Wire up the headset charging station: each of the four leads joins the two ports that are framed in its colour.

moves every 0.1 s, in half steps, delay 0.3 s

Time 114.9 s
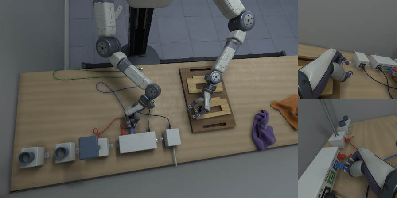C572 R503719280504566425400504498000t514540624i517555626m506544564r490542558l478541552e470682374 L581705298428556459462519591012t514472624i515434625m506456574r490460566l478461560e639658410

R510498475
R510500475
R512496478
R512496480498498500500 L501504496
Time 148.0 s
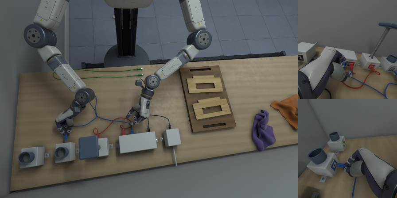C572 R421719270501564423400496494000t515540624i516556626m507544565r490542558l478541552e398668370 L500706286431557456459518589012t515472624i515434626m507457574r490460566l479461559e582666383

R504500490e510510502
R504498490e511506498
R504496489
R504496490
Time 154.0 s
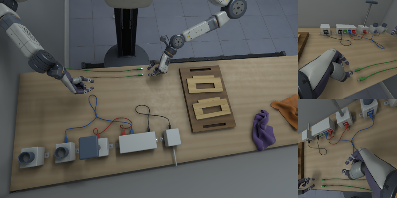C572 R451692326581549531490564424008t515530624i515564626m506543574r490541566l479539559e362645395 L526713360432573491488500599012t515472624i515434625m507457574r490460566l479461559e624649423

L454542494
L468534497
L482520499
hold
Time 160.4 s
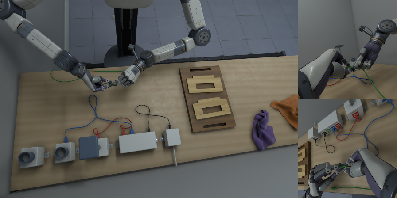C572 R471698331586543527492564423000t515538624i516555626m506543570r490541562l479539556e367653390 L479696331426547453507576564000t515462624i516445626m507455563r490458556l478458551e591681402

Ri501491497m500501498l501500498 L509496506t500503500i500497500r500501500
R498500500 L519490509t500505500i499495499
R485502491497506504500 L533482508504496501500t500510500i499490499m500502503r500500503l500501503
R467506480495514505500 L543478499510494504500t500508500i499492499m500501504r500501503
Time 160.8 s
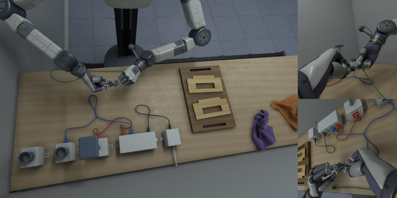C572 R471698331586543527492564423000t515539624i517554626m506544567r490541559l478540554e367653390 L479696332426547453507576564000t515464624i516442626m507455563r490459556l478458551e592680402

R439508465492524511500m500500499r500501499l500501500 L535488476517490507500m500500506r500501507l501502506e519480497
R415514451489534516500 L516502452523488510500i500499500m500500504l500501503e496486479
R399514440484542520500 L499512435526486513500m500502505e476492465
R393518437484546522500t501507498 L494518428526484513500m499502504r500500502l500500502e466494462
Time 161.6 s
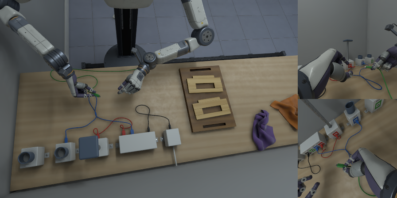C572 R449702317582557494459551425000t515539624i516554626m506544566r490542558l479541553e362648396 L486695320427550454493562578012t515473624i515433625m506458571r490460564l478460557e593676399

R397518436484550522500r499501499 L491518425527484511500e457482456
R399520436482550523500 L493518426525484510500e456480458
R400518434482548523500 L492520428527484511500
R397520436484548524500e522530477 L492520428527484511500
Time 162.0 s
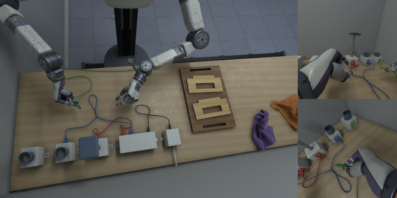C572 R428706304567566464431537438000t515539624i517554626m506544564r490542557l478541552e361648399 L484699306427552455481547586012t515473624i515433625m506457573r490460566l478460559e585675392

R398520434484548522500e527532472 L490520429525484510500
R400520434484548522500e534536465 L491518436523486508500
R404524431484546520500 L494514450517490505500
R413526426486542520500 L498508467511494504500
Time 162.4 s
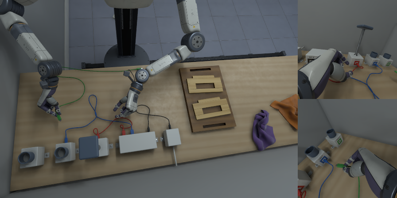C572 R405710289538568437409517463000t515539624i517554626m506544564r489543557l478541552e365654395 L482704291428554457467528590013t515473624i515433625m506457574r490460566l478460559e574671382

R436532422489532514500 L499504484506496503500
R461534420494520511500 L499500494
R487532437497510506500
R499522457
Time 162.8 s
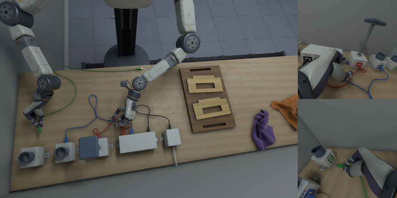C572 R388714277514565425401504486000t515539624i517554626m506544564r489543557l478541552e371661389 L481706284428556459462519591013t515473624i515433625m506457574r490460566l478460559e568669379

R505512481
hold
hold
hold
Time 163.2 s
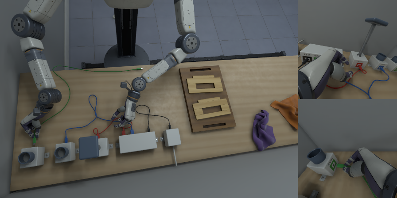C572 R385719266506564423400501492000t515539624i517554626m506544564r489543557l478541552e383667380 L481706283428556458462518591013t515473624i515433625m506457574r490460566l478460559e567669379

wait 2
R500500498500502500500
R499502496500504498500
R499502494500504498500
R499502494500504498500
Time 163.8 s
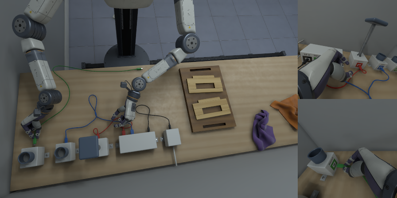C572 R385719265506564423400501492000t515539624i517554626m506544564r489543557l478541552e384667380 L481706283428556458462518591013t515473624i515433625m506457574r490460566l478460559e567669379

R499500494
R499500492500502500500
R502500490
R502500490
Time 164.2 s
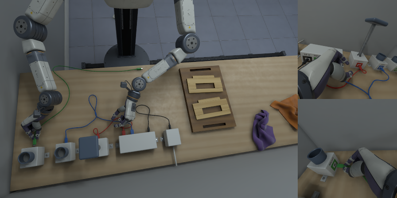C572 R385719264505564423400502494000t515539624i517554626m506544564r489543557l478541552e385667379 L481706283428556458462518591013t515473624i515433625m506457574r490460566l478460559e567669379

R504498490e508494489
R504496489e508492489
hold
hold
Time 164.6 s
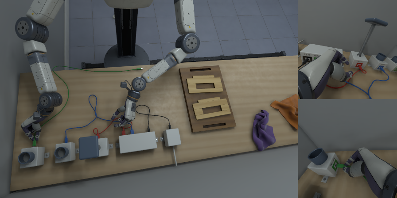C572 R385719263505564423400502495000t515539624i517554626m506544564r489543557l478541552e387668377 L481706283428556458462518591013t515473624i515433625m506457574r490460566l478460559e567669379

R505500495
hold
hold
R506498491
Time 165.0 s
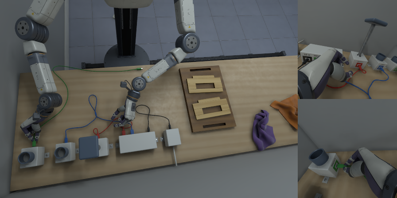C572 R385719262504564423400502496000t514539624i517554626m506544564r489543557l478541552e387667376 L481705284428556458462518591013t515473624i515433625m506457574r490460566l478460559e567668379

R508498489
R511498486
R511498484
R513498482
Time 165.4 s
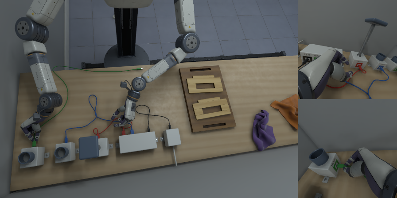C572 R385719262504564423400501496000t514539624i517554626m506544564r489543557l478541552e387667376 L481705284428556458462518591013t515473624i515433625m506457574r490460566l478460559e567668379

R511500482
R513500482
R513498482
hold
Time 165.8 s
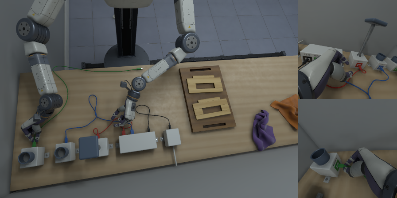C572 R386719261504564424400501496000t514540624i516554626m506544564r489543557l478541552e389667375 L481705284428556458462518591013t515473624i515433625m506457574r490460566l478460559e567668379

hold
R510500488
R507500493
R505498497
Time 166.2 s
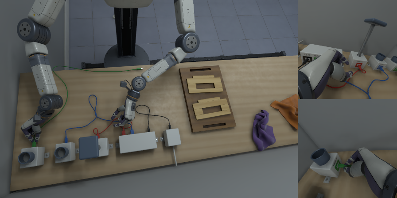C572 R386719261503565424400501497000t514541624i516555627m506544564r489543557l478541552e390667375 L481705284428556458462518591013t515473624i515433625m506457574r490460566l478460559e567668379

R502498498
R502498500
R502498502
hold
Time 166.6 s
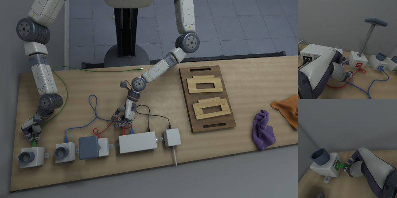C572 R386719261504564424400501496000t514540624i516555627m506544564r489543557l478541552e389667375 L481706283428556458462518591013t515473624i515433625m506457574r490460566l478460559e567668379

hold
R502498502
R501498504
hold
hold
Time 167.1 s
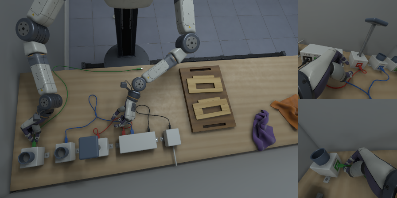C572 R386719261505564423400502495000t515540624i517555626m506544564r489543557l478541552e388667376 L481706283428556458462518591013t515473624i515433625m506457574r490460566l478460559e567668379

hold
R500500502t500506498i501490497m500500501r500499500 L502496523502502498500
R500500500t500500499i500497498m500499504r500500502l500500502 L506494550505506497500
Rt500493500i499506499m500499509r500499505l500499503 L509488587507508495500e565484513
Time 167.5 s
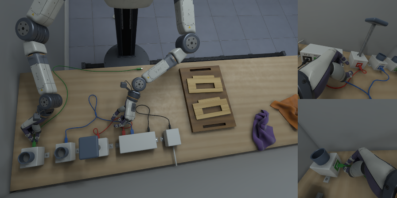C572 R386719262505564423400502495000t515540624i517555626m506544564r489543557l478541552e388667376 L481706283428556458462518591013t515473624i515433625m506457574r490460566l478460559e567668379

R502496502t500492500i499509499m500500509r500498508l501498507 L510484609509510493500e574478517
R500484514t500492500i499510499m500498504 L509482623510512492500e576476521
R499468530i499506500m500500502 L509484627512514492500e569478524
R509448556503492496500t500498500i500502500m500500501r500500502 L509482627512514492500e563478523
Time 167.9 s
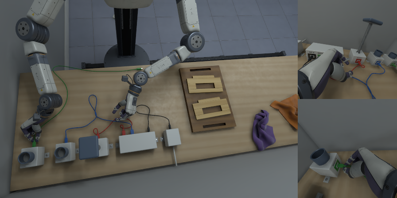C572 R386719261505564423400502495001t515535624i516558625m506543571r490542561l478540555e388667376 L483704297428559463466516593013t515473624i515433625m506457574r490460566l478460559e577666381

R530436574508480491500l500500501 L509482627512514492500e557478522
R554438578515464486500i500499500 L510482628512514492500e553480523
R575454572517454483500 L511484626511514494500e547482524
R585468561520448479500 L511484626511514494500e541484523
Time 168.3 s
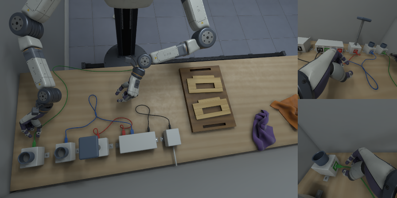C572 R388710270510565425401504490008t515530624i516564625m507543574r490541566l479539559e377663383 L484701321429565474474511596013t515473624i515433625m506457574r490460566l478460559e589662385

R586478555520446477500 L509484623511514494500e535486520
R583478551522444477500 L508484619510514492500e528488517
R583480551522444477500 L505486611509514493500e522492516
R583478549520444477500 L505488586507510495500e514494511
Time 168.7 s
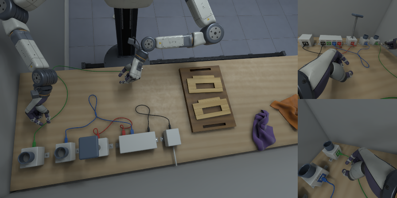C572 R404703283539570440409518462008t515530624i515563625m507543574r490541566l478539560e366654392 L487698345430570484483505598013t515473624i515433625m506457574r490460566l478460559e597660390

R585480547520444477500 L504494560507506497500
R585482547520444477500 L503496529
R588480546520446477500 L500500510502502498500
R587482547520446477500
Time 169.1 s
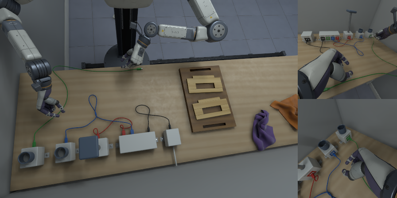C572 R420700294565569469431537437008t515530624i515563625m507543574r490541566l478539560e363648395 L488696363432573492489501599013t515473624i515433625m506457574r490460566l478460559e601659392

R589480548520444477500
R589482548520446479500e522510469
R584482545518452481500
R567486536515462484500
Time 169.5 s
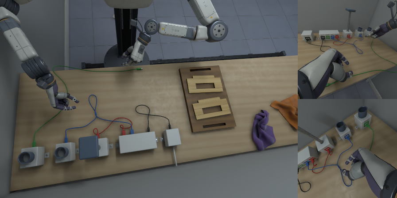C572 R435696303579562498458552425008t515530624i515563625m507543574r490541566l478539560e363647394 L488696364432573493490500599013t515473624i515433625m506457574r490460566l478460559e601659392

R547492524510474490500
R522496512505488495500
hold
hold
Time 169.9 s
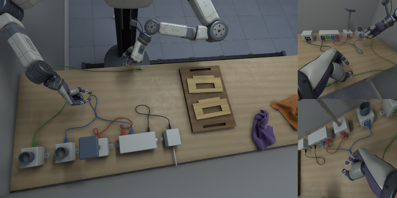C572 R451693312581550529488564424008t515530624i515563625m507543574r490541566l478539560e368650387 L488696364432573493490500599013t515473624i515433625m506457574r490460566l478460559e601658392

hold
B500501500
B500509500
B500523500
R504498501 B500540500
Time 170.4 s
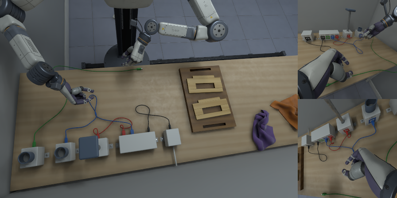C572 R452692313581549531490564424008t515530624i515563625m507543574r490541566l478539560e369650387 L488696364432573493490500599013t515473624i515433625m506457574r490460566l478460559e601658392

B500552500
B500558500
B500557500
B500550500
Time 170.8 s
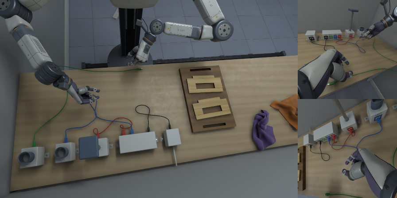C572 R465693315581549531490564424008t515530624i515563625m507543574r490541566l478539560e382650389 L501696366433574493490500599013t515473624i515433625m506457574r490460566l478460559e614659394

B500537500
B500521500
hold
L492500499
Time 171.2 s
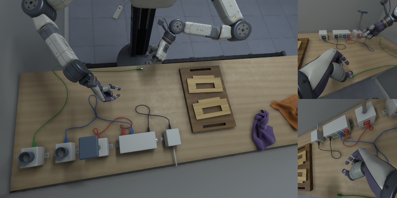C572 R485692318581550531490564424008t515530624i515563625m507543574r490541566l478539560e399650391 L521696369432573493490500599013t515473624i515433625m506457574r490460566l478460559e632658397

hold
hold
hold
hold
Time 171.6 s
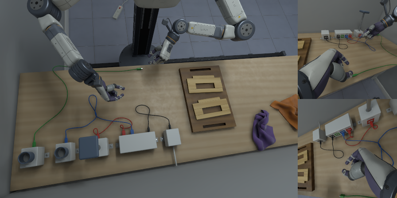C572 R488692318581549531490564424008t515530624i515563625m507543574r490541566l478539560e405650392 L524696369432573493490500599013t515473624i515433625m506457574r490460566l478460559e637658397

hold
hold
L500520500
L502542500
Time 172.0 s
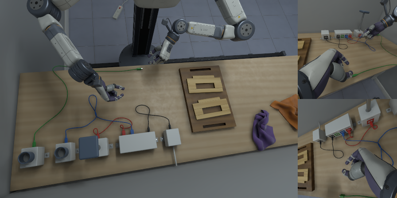C572 R488692318581549531490564424008t515530624i515563625m507543574r490541566l478539560e404650392 L524696369432573493490500599013t515473624i515433625m506457574r490460566l478460559e637658397

L504570503500498500500e498538522
L502582502e496542526
L500572502500498500500e494538521
L500550502e495526515
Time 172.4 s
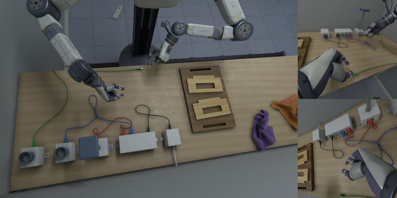C572 R488692318581549531490564424008t515530624i515563625m507543574r490541566l478539560e404650392 L524701369432573493490500599013t515473624i515433625m506457574r490460566l478460559e637661399

L502524500
hold
hold
hold
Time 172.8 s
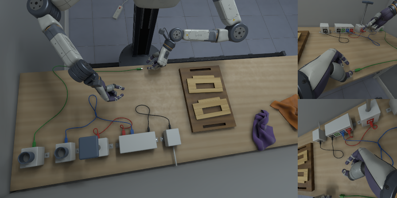C572 R488692318581549531490564424008t515530624i515563625m507543574r490541566l478539560e404651392 L524713370432573492489500599013t515473624i515433625m506457574r490460566l478460559e636668403

L486508500
L472516497
L458526497
L454530494500498502500e456530486
L458534495
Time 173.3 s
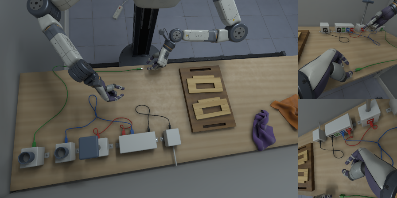C572 R488692318581549531490564424008t515530624i515563625m507543574r490541566l478539560e404651392 L524714370433573492489500599013t515473624i515433625m506457574r490460566l478460559e635668403

L466534496
L476528498
L484518497
L492508499
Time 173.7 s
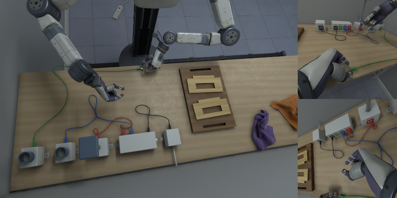C572 R488692318581549531490564424008t515530624i515563625m507543574r490541566l478539560e404650392 L515720369432573492488500599013t515473624i515433625m506457574r490460566l478460559e626675400

hold
hold
hold
Lt500496500i500503500
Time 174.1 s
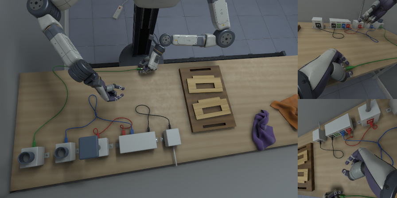C572 R488692318581549531490564424008t515530624i515563625m507543574r490541566l478539560e404650392 L512723368432573492488500599013t515473624i515433625m506457574r490460566l478460559e624677400

hold
Lt500496500i500504500
Lt500496500i500504500
Li500504500
Lt500497500i500504500
Lt500496500i500504500
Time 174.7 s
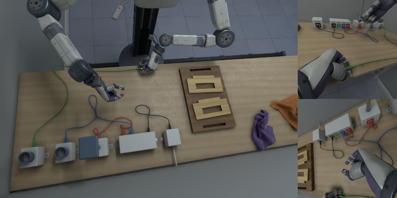C572 R488692318581549531490564424008t515530624i515563625m507543574r490541566l478539560e404650392 L512723368432573492488500599007t515469624i515437625m506457574r490460566l478460559e624677401

Li500504500
Lt500496500i500504500
Lt500498500
Lt501495498i501506498m500500499
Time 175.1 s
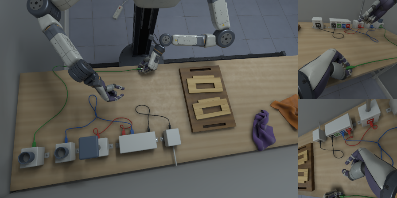C572 R488692318581549531490564424008t515530624i515563625m507543574r490541566l478539560e404650392 L512723368432573492488500599001t515465624i516441625m506457574r490460566l478460559e624677401

Lt501488496i502512496m500500497r500500497l501500498
Lt502483493i503516493
Lm500500497l501499497
Lt502483494i503516494m500500497r500500497
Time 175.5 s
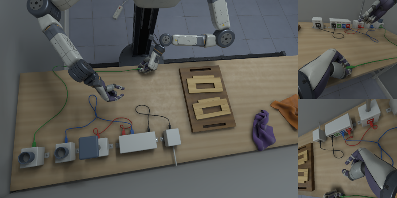C572 R488692318581549531490564424008t515530624i515563625m507543574r490541566l478539560e404650392 L512723368432573492488500599000t515464624i516443625m506457574r490460566l478460559e624677400

Lm500500497l500500498
L500494500m500500497r500500497l500500498
L500480500m500500497r500500497l500500498
L502458490494502499500e505478485
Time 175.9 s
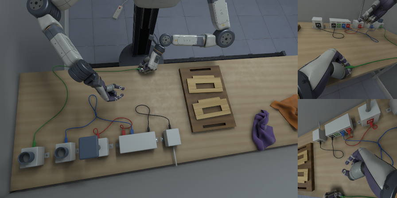C572 R488692318581549531490564424008t515530624i515563625m507543574r490541566l478539560e404650392 L512723368432573492488500599000t515462624i516444625m506456571r490460563l479460556e624677401

L503434472484504499500t502485494i502517493m500500497r500499497l500499498e508466477
L505426448470508499500e514462478
L507436424455512500500m500500497l500499498e517470487
L509452410447514499500i503516493m500499498r499499499l500499498e515482496
